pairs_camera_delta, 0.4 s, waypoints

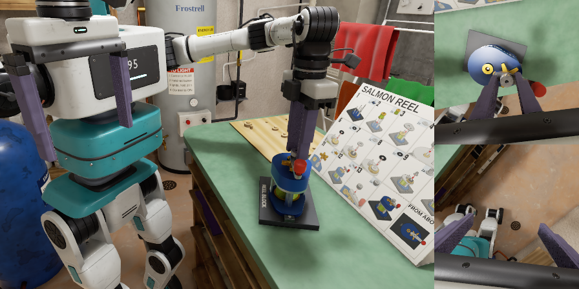R -197 -17 437, -1 89 45, -53 38 -76, 128. L 179 12 630, -1 89 45, 27 44 -86, 33. Base. Camera 476, 1 -89 -45

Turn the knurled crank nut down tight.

R: position x=+0 y=+0 z=+0 | L: position x=+0 y=+0 z=+0 rotation rx=+0.7 ry=-41.9 rz=-21.4 | base forward=+0 left=+0 turn_left=+0.0
